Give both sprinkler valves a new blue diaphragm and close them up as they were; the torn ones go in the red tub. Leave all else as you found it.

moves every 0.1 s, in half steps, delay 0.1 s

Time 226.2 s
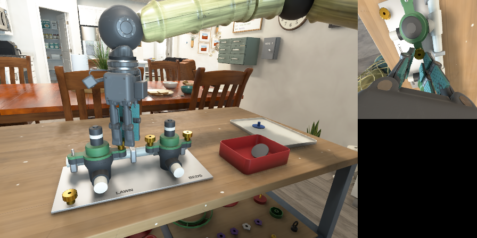C518 R470546359500600500525500597023e577458404

R492500488498604499500
R490500490501604498500
R488500493501606498510
R491500495500582500508
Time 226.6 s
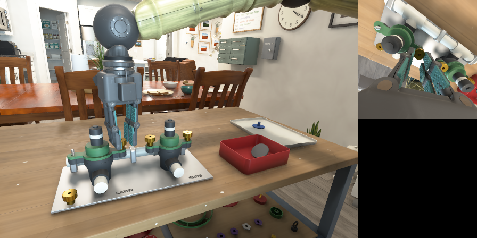C518 R469546357500600500586500552023e575451399

R494500498500542500500
R503498503500486500500
R509496505500432500500
R512496504500402500500
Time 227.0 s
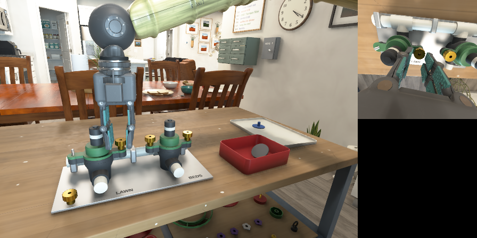C518 R468546356500600500597500523031e573448396

R511498509500394500500
R508500509499394502500
R507500511500396500500
R506500512500396500500
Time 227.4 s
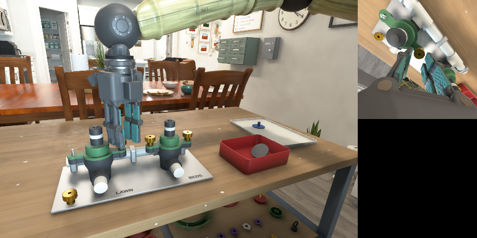C518 R470545358500600500555500583031e576455402

R503500513500398500500
R500500513500396500500
R497500513500396500500
R494500511500396500500
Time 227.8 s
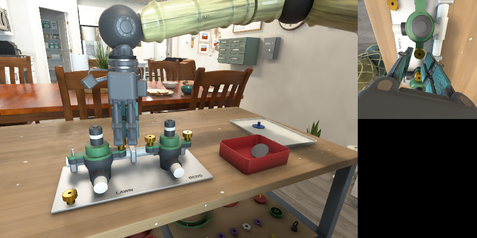C518 R471545361500600500481500598031e578462407

R491500511500396500500
R490498510500400500500
R489500507500400500500
R487500503500400500500
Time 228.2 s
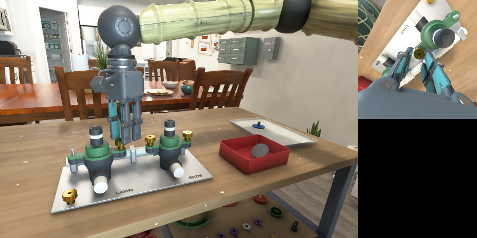C518 R469545363500600500418500557031e578468408

R487502500500402500500
R487502500500400500500
R487500497500398500500
R488502496500406500488
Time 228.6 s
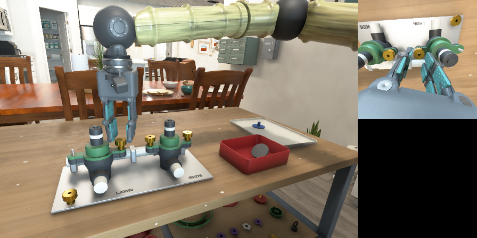C518 R466545364500600500401500486031e576473408

R493502497500440500500
R498500499500486500486
R506500502500542500500
R510500503500584500500
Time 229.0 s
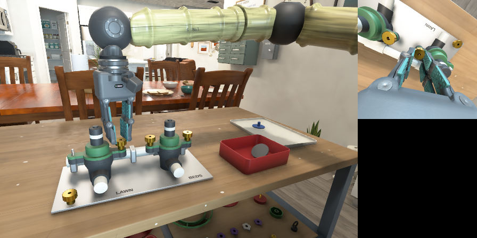C518 R465546363500600500416500446023e575476408

R514500501500600500500e511488506
R514500499500604500504
R511500499500582500500
R506500499500540500500
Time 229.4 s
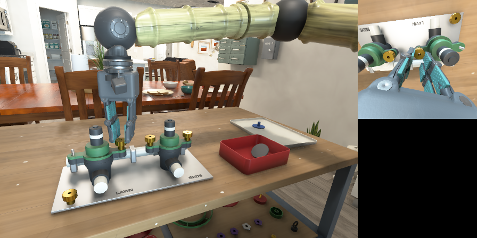C518 R467546364500600500401500511023e577473409

R501500498
hold
hold
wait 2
R501500498500516500500
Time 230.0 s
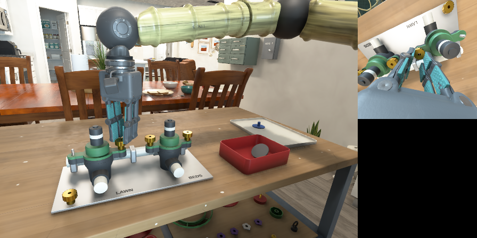C518 R468546364500600500404500528023e578472409

R504500498500532500500
R505500497500538500500
R505500497500538500500
R505500497500538500500
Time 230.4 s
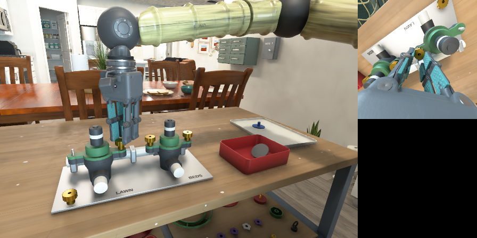C518 R468546363500600500411500545023e578470409

R504500495501538498500
R504500495501536498500
R504500495500536500500
R504500495500538500500
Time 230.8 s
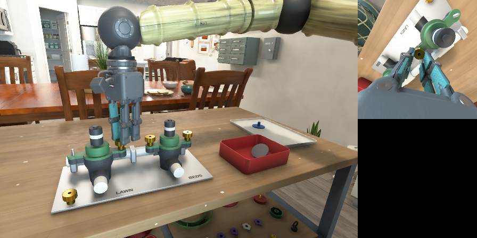C518 R469546363500600500427500569023e578468408

R504500495500538500500
R504500495500538500500
R502500494500538500500
R502500494500538500500
